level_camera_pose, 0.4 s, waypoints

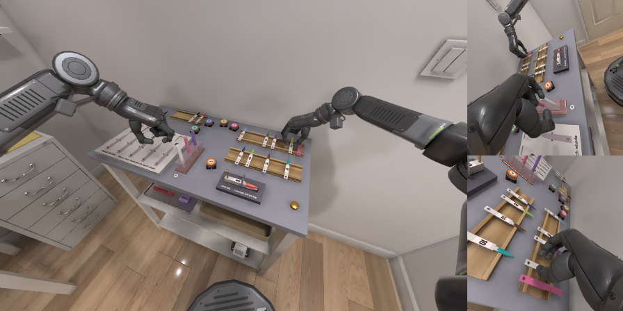R 238 400 476, -4 100 1, -90 -4 44, 17, tips 15 31 125, 24 63 125, 6 63 125, -10 40 66, -22 39 60. L -218 309 356, 5 100 0, -100 5 -8, 13, tips 17 -27 106, 18 -67 107, 7 -43 74, -9 -40 66, -21 -39 59. Base. Head -8 38. Camera 449, 1 71 71, 100 -2 0
R560600369496600501410496544017t500500500i500500500m500500500r500500500l500500500 L445577339505600500400505492013t500500500i500500500m500500500r500500500l500500500 B500500500 E500500

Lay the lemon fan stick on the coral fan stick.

R562601372496600501407496536017 Li499500500
